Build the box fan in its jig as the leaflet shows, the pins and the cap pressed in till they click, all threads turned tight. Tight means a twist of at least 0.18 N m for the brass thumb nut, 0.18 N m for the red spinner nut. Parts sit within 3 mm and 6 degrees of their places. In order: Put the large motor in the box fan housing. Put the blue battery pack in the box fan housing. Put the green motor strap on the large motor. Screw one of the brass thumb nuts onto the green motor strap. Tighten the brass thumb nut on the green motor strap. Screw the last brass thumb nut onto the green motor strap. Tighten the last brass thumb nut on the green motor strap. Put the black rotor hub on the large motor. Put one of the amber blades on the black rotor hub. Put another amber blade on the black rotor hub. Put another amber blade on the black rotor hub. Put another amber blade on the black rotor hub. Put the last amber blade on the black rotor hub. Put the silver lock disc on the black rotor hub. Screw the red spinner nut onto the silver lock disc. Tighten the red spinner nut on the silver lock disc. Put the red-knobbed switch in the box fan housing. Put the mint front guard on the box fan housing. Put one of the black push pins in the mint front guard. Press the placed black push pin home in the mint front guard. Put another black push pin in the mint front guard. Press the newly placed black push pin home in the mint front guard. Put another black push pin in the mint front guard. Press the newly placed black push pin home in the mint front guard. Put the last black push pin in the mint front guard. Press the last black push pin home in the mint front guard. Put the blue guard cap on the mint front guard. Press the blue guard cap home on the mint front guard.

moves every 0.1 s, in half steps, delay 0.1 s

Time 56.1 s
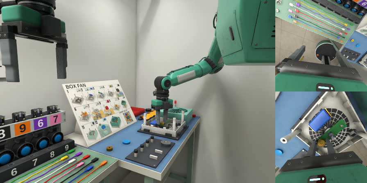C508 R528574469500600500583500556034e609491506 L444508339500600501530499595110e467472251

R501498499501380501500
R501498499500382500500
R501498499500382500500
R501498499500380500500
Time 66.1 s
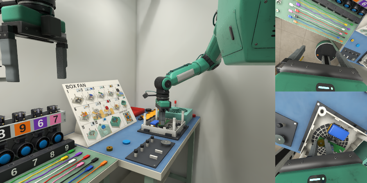C508 R528574469500600500497500600024e606487509 L444508339500600501530499595110e467472251

R501498499499620499500
R501498499500620500500
R501498499500620500500
R501498499500620500500e512524484
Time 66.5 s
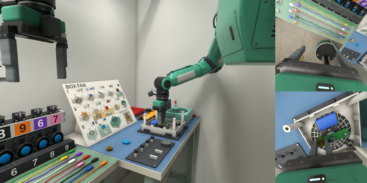C508 R528574469500600500574500568024e609491506 L444508339500600501530499595110e467472251

R500498497500618500500
R500498497500618500500
R500498497499620499500
R501498499499618499500
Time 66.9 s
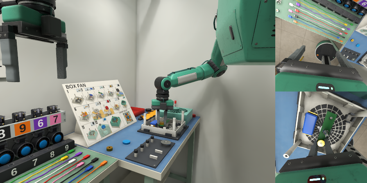C508 R528574469500600500599500490024e612497502 L444508339500600501530499595110e467472251

R500498497500620500500
R500498497500620500500e522564444
R500498497500592500500e521566440
R501498499500548500500
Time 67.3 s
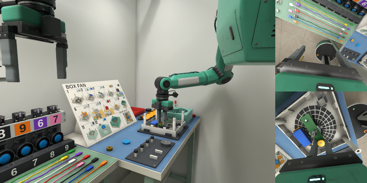C508 R528574469500600500558500419024e617507494 L444508339501600501530499595110e467472251

hold
hold
R501498499500500500510
hold
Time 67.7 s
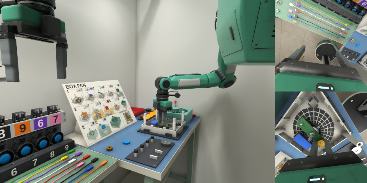C508 R528574469500600500548500412026e619511489 L444508339500600501530499595110e467472251

hold
hold
R501500499500492500500e497506494
R501500499500452500500e496502498
R501498499500410500500
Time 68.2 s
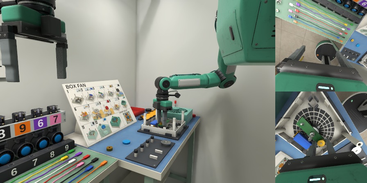C508 R528574469500600500550500413034e619512489 L444508339500600501530499595110e467472251

R501498499500386500500
R500498500500382500500
R501498499499382501500
R503496500499384501500
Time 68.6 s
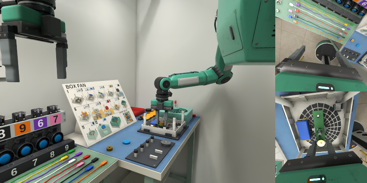C508 R528575469501600500595500468034e616505495 L444508339500600501530499595110e467472251

R503498500500384503500
R501498499501382501500
R501498499500382500500
R501498499500382500500
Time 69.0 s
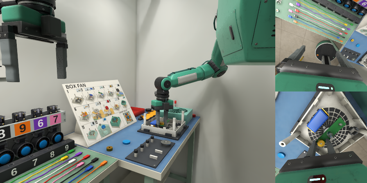C508 R528574469500600500587500549034e612496502 L444508339500600501530499595110e467472251

R503498500500384500500
R501498499500382500500
R501498499500382500500
R501498499499384501500
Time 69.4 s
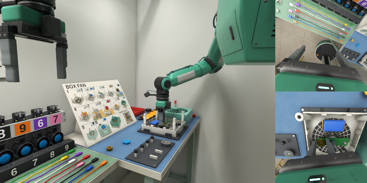C508 R528574469500600500522500598034e608491506 L444508339500600501530499595110e467472251

R501498499499384501500
R501498499501382501500
R501498499501382501500
R501498499500382500500
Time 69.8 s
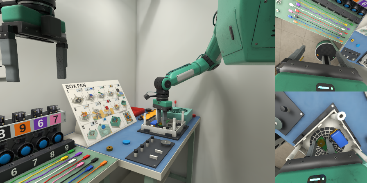C508 R528574469500600500442500581034e605487509 L444508339500600501530499595110e467472251

R501498499500382500500
R501498499501382501500
R501498499500384500500
R501498499500382500500
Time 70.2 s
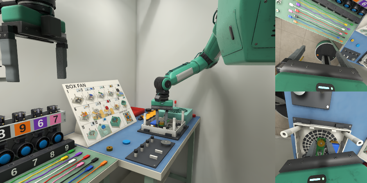C508 R528574469500600500401500511034e603484510 L444508339500600501530499595110e467472251

R501498499499382501500
R501498499499384501500
R501498499501384501500
R501498499501390501466
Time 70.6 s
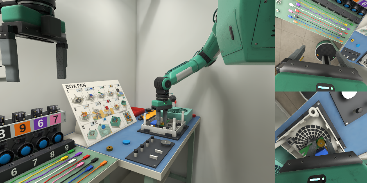C508 R528574469500600500425500434034e601481512 L444508339500600501530499595110e467472251

R501498499500428500500
R501498499
hold
R501498499499508501500
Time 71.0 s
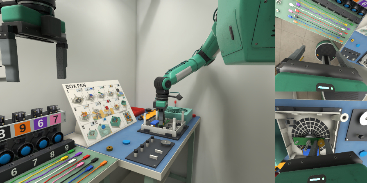C508 R528574469500600500469500405024e600480512 L444508339500600501530499595110e467472251

R501498499500546500500
R501498499500588500500
R501498499500612500500
R501498499500616500500
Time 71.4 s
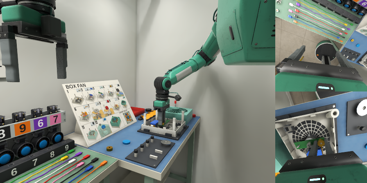C508 R528574469500600500441500419024e601481512 L444508339500600501530499595110e467472251

R501498499500616500500
R501498499500614500500
R501498499499616499500
R501498499499616499500
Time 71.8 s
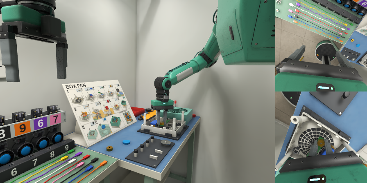C508 R528574469500600500401500488024e603483511 L444508339500600501530499595110e467472251

R501498499500616500500
R501498499501616499500
R501498499500616497500
R501498499499616499500
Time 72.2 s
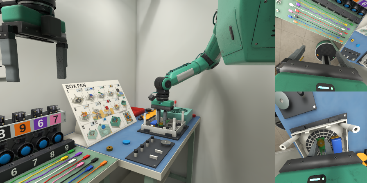C508 R528574469500600500424500565024e605486509 L444508339500600501530499595110e467472251

R501498499500616500500
R501498499500616500500
R501498499500616500500e508518490
R501498499499616499500
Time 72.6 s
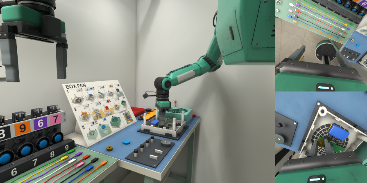C508 R528574469500600500496500600024e608490507 L444508339500600501530499595110e467472251

R501498499499616499500
R501498499500616500500
R501498499500616500500
R501498499500616500500
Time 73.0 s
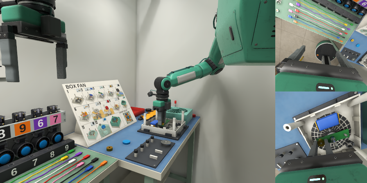C508 R528574469500600500571500570024e610494504 L444508339501600501530499595110e467472251

R501498499500616500500
R501498499500616500500
R500498497500618500500
R500498497500618500500
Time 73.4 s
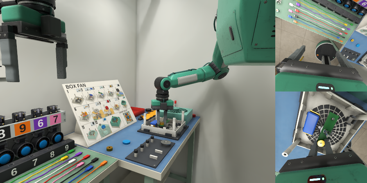C508 R528574469500600500600500496024e614501499 L444508339500600501530499595110e467472251

R500498497500618500500
R501498499500610500500e515550451
R501498499501570499500
R501498499501530499500
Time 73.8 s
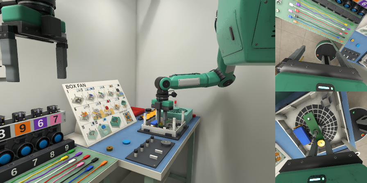C508 R528574469500600499566500425025e619511489 L444508339500600501530499595110e467472251

hold
hold
R500498500499518501500e504530466
R500498500499532501500e510554437
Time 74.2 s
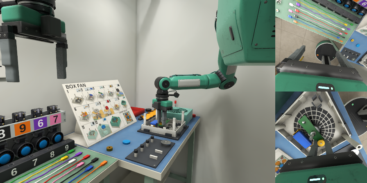C508 R528574469501600500556500417024e619513488 L444508339500600501530499595110e467472251

R501498499500526500500
hold
hold
R501498499500502500500
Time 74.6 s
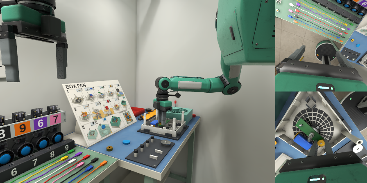C508 R528574469500600500543500410024e620520479 L444508339500600501530499595110e467472251

hold
hold
R501498499500500500511
hold
hold
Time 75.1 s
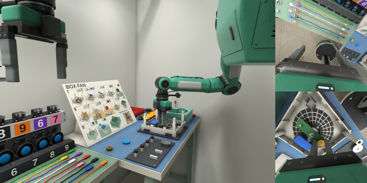C508 R528574469500600500542500409028e620520479 L444508339500600501530499595110e467472251

hold
hold
R500490500
R500482500
R496476496500494500500
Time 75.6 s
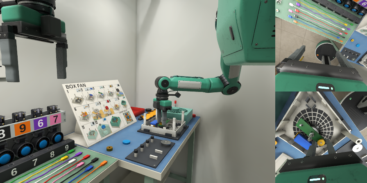C508 R528573469500600500542500409035e620520480 L444508339500600501530499595110e467472251

R489476488500484500507
R474482475500464500500
R459490461501446501500
R446496449501430501500
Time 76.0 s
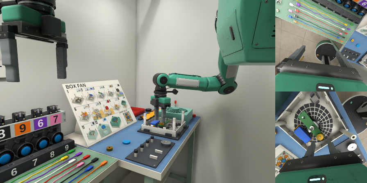C508 R524569465501600500558500418042e616519482 L444508339500600501530499595110e467472251

R436498442500418500500
R431498439500410500500
R429498437499408501500
R429496434499406501500
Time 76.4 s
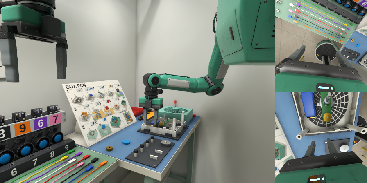C508 R510569454500600501594500465042e600521484 L444508339500600500530499595110e467472251

R429496434500408500500
R428498436500408500500
R428498436499406501500
R429498437499406501500e400488488
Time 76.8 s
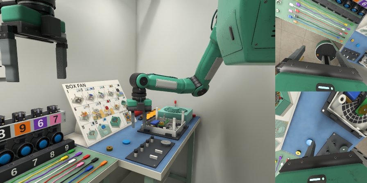C508 R495569440501600501595499530042e579523483 L444508339500600501530499595110e467472251

R429500437500406500500
R429508437500408500500
R431518436499408501500
R435528440499412501500
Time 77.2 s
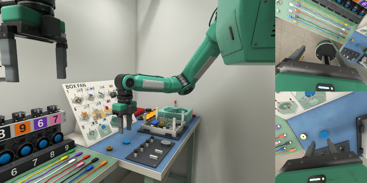C508 R480571427501600501556499583042e559521479 L444508339500600501530499595110e467472251

R440536446499420501500
R454534458501438501500
R467524470501456501500
R482512484499476501500
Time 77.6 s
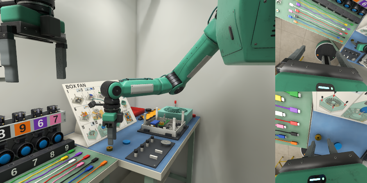C508 R468578417500600501507499600042e544519472 L444508339501600501530499595110e467472251

R495504494499490501500
R501500499
hold
R501498499500500500500
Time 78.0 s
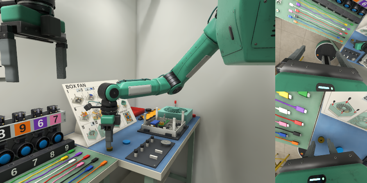C508 R467579416500600501500499600042e541518470 L444508339500600501530499595110e467472251

hold
R501498501
hold
hold
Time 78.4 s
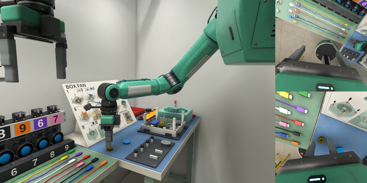C508 R466579416500600501499499600042e541518470 L444508339501600501530499595110e467472251

hold
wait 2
R503504500
R503510500
R503518500
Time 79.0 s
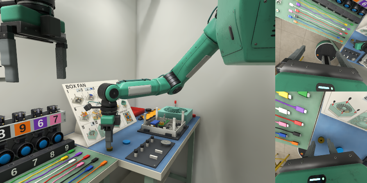C508 R467580416500600501499499600042e541518470 L444508339501600501530499595110e467472251

R501522501
R503522500
R503514500
R503506500
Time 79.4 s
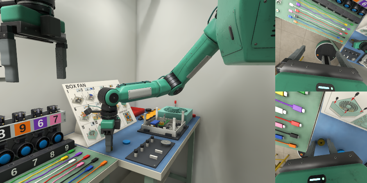C508 R467584416500600501499499600042e542520469 L444508339501600501530499595110e467472251

hold
hold
R501498501500500500460
R501498501500500500460
R501498501500500500464
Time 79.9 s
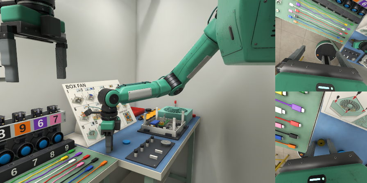C508 R467585416500600501499499600036e542520469 L444508339501600501530499595110e467472251

R503498500
hold
hold
R503488500
R504476502499498501500e494488511
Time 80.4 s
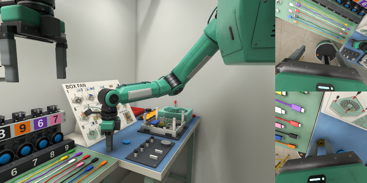C508 R467585416500600501499499600024e542520469 L444508339501600501530499595110e467472251

R511454512499492501500
R524434524500482500500
R543418542500468500500
R561416558500456500500
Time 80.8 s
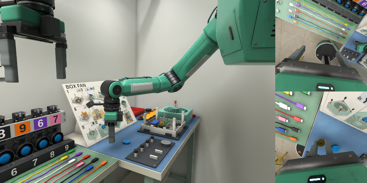C508 R470574419500600500490500600024e543516474 L444508339501600501530499595110e467472251

R576426574500446500500
R585440585500438497500
R591462588500432497500
R592480589501430499500
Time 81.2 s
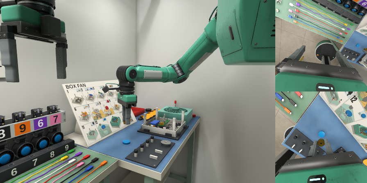C508 R485560434500600500452500588024e554506492 L444508339501600501530499595110e467472251

R592492589500430500500
R592496589499432499500
R591500588499432499500
R589500586500432500500
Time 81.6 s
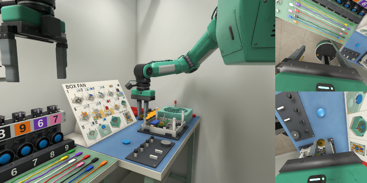C508 R504559453500600500416500555024e574491507 L444508339501600501530499595110e467472251

R591500588500432500500
R591498588500432500500
R589498586500432500500
R584500583500434500500
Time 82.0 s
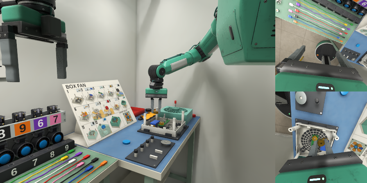C508 R522559471500600500400500509024e595474515 L444508339500600501530499595110e467472251

R574506573500442500500
R561514558501454501500
R542528537501468501500
R525540521501480499500
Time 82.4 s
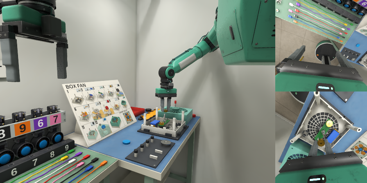C508 R537561485500600500404500471024e609458516 L444508339500600501530499595110e467472251

R511538509
R504530502
R503516500
R503508497
